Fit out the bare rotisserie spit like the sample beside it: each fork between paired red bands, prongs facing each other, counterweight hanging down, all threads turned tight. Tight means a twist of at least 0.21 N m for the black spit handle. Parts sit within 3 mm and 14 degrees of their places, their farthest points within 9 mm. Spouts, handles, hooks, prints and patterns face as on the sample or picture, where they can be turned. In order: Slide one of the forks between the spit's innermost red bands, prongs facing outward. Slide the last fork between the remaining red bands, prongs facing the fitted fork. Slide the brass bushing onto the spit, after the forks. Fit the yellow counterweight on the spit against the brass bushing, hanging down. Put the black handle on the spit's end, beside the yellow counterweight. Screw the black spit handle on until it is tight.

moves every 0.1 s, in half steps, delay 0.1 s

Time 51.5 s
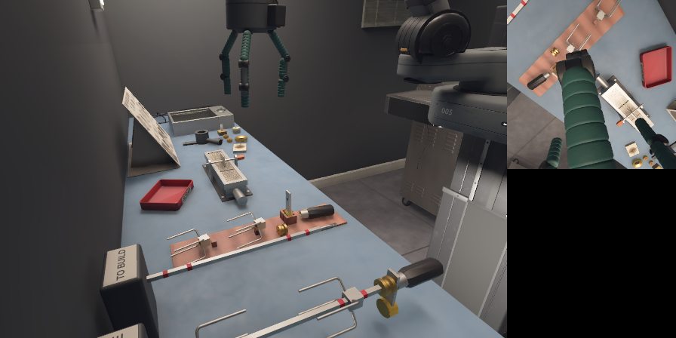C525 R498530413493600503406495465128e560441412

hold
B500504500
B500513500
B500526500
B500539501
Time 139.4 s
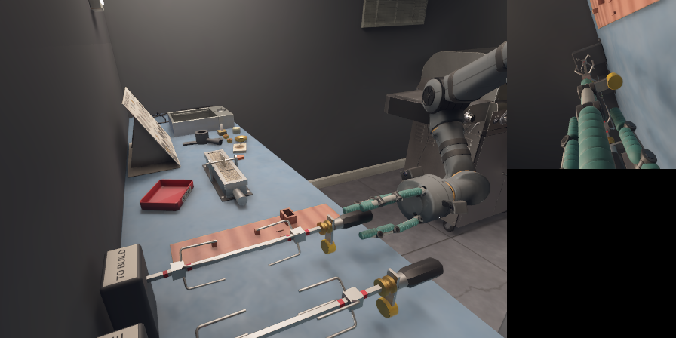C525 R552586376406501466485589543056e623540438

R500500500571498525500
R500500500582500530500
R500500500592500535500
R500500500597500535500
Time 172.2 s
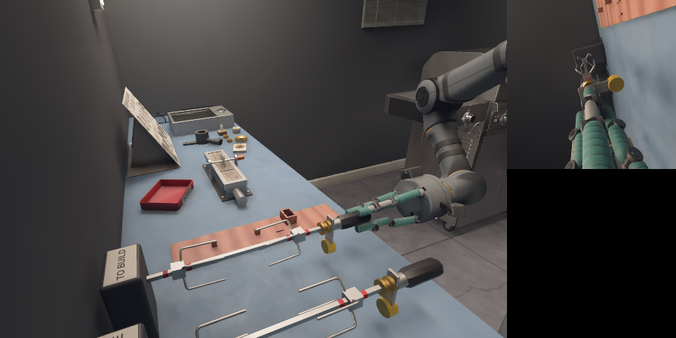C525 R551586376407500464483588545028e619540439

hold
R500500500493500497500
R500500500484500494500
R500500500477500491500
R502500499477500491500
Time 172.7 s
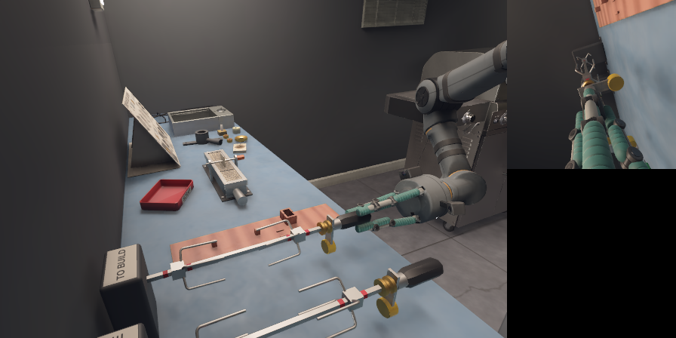C525 R551586376407500464485591539028e619540439

R502502499481500493500
R500500500503500501500
hold
hold
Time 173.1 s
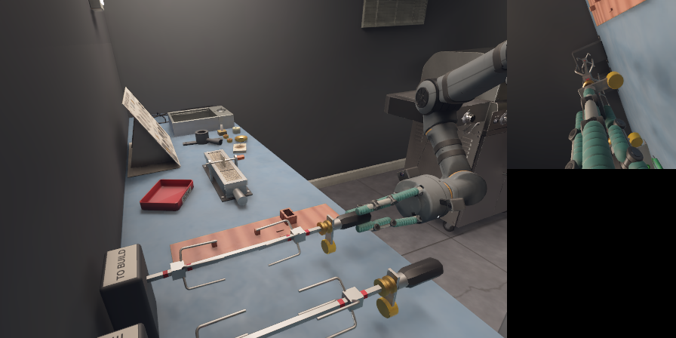C525 R551586376407500464487593534027e619541439

hold
hold
R500500500503500501532
hold
hold
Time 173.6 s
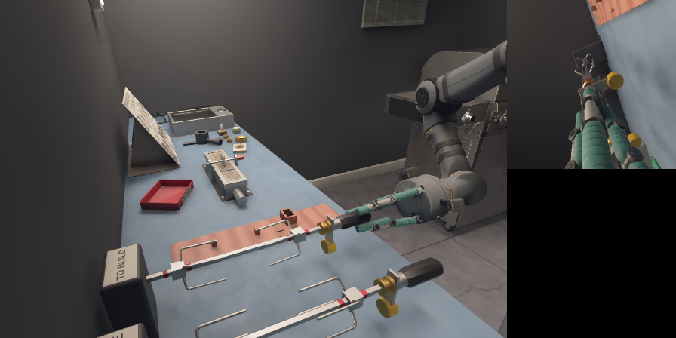C525 R551586376407500464486593534029e619541439

hold
hold
hold
R503500501
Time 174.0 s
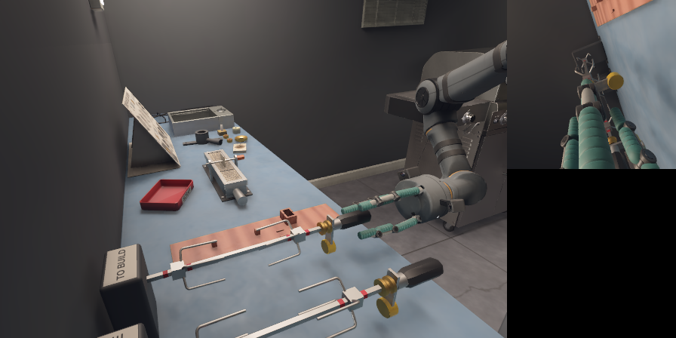C525 R551586376407500464486593535060e619541439

R512500504
R523500509
R539498515
R554498520
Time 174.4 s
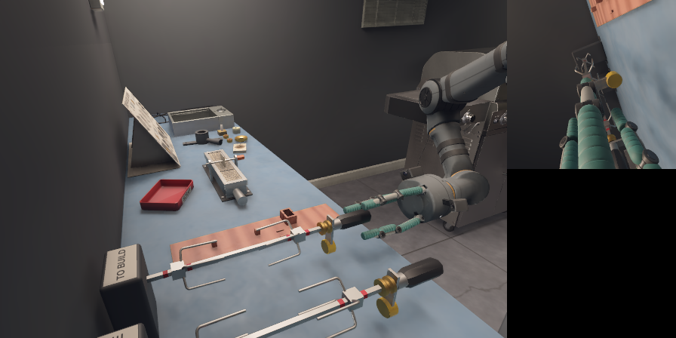C525 R554586377407500464486593535060e623541440

R560498523
R558500522
R544500516
R531500511
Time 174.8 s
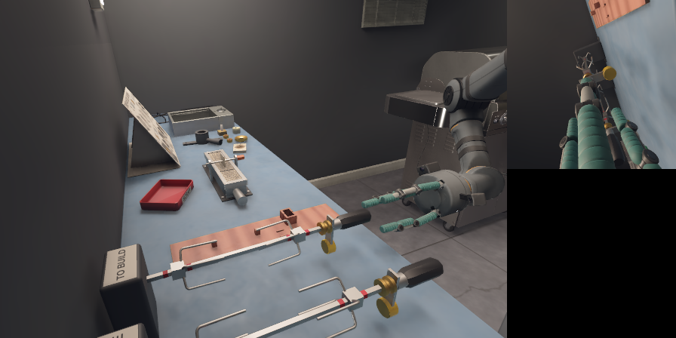C525 R566586381406500465487593535060e643542445

R515500505
hold
hold
R500500500
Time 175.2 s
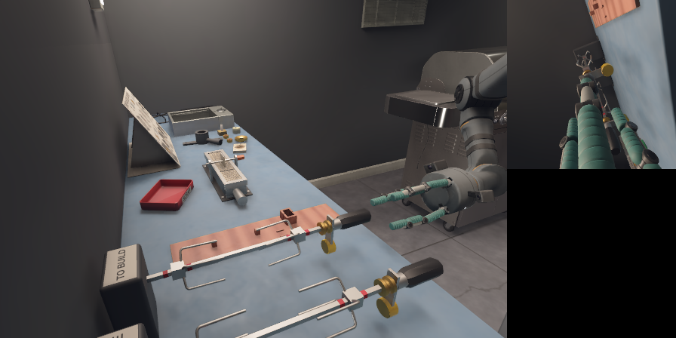C525 R570586383407500464487593535060e649542446

hold
hold
hold
hold
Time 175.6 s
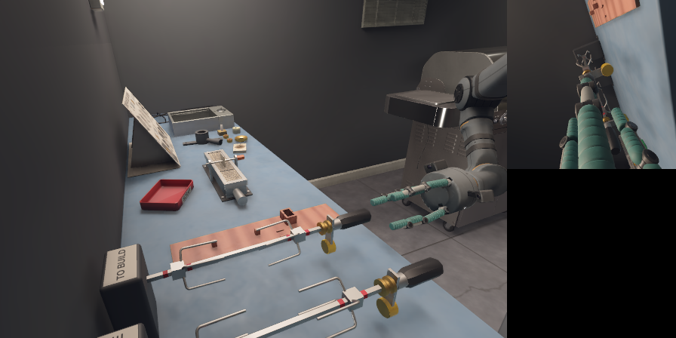C525 R570586383407500464486593535060e649542446

hold
hold
hold
hold
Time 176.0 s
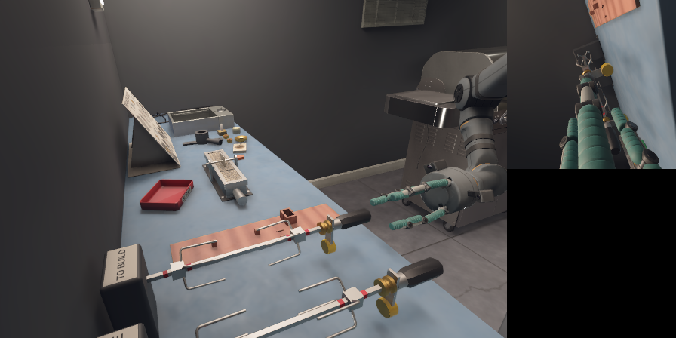C525 R570586383407500464486593535060e649542446

hold
hold
hold
hold
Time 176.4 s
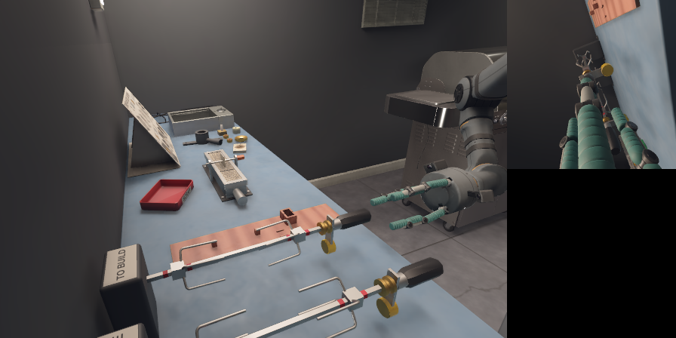C525 R570586383407500464487593535060e649542446

done
